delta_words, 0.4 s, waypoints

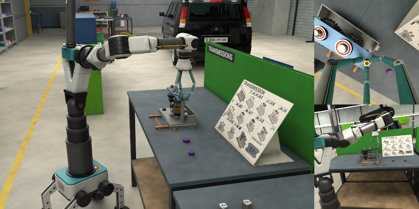R 136 492 1607, 0 100 0, 27 0 -96, 25, tips 0 -19 199, 17 10 200, -17 10 200. Base. Camera 665, 0 32 95, 100 0 0

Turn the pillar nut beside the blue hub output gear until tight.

R right 0 ccw 52 close 12t500506500i494496500m506496500 B500500500
